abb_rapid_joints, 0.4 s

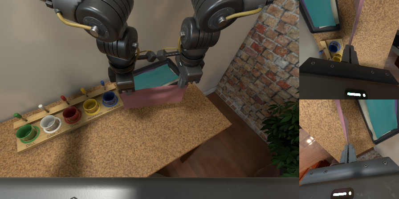R joints 115 17 -110 117 -68 12 89, 464 -116 1033, 7 1 -100, 98 17 7, 2. L joints 116 10 -108 120 -69 12 119, 432 76 1033, 7 2 -100, -98 -17 -7, 2. Torso joints 756. Base. Head 0 56. Camera 122 0 1440, 56 0 -83, 0 -100 0
T_ROB_R: MoveAbsJ [115.1,17.1,-109.6,117.5,-68.5,11.8,89.2], vmax, fine, tool0;
T_ROB_R: g_MoveTo 2.1;
T_ROB_L: MoveAbsJ [115.8,9.7,-107.6,119.9,-68.5,12.2,118.6], vmax, fine, tool0;
T_ROB_L: g_MoveTo 2.1;
Set_torso [756.1];
Set_base [0.0,0.0,0.0];
Set_head [0.1,56.1];

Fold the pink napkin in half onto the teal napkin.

T_ROB_R: MoveAbsJ [114.9,19.2,-112.5,107.9,-66.7,10.1,69.6], vmax, fine, tool0;
T_ROB_R: g_MoveTo 4.7;
T_ROB_L: MoveAbsJ [116.6,4.7,-109.7,111.7,-69.1,11.8,123.1], vmax, fine, tool0;
T_ROB_L: g_MoveTo 5.2;
Set_head [0.1,56.0];
